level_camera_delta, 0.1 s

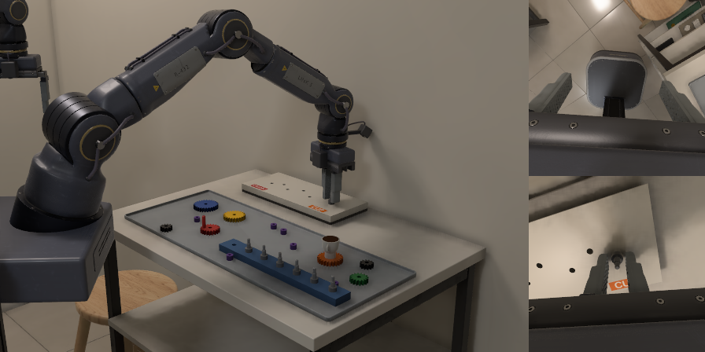R 150 571 1531, 0 100 0, 52 0 -86, 21. L -572 373 1602, 0 100 0, 100 0 3, 110. Base. Camera 615, 0 32 95, 100 1 0

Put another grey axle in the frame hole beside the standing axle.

R500486499500500500500 L500500500500500500500 B500500500
